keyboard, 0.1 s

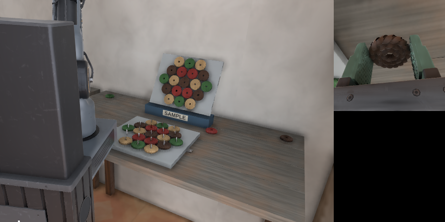R -341 458 976, -1 100 0, -90 -1 44, 53. Base. Camera 524, 2 37 93, 100 -6 0

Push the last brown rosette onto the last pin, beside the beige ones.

> d20 r6 x10
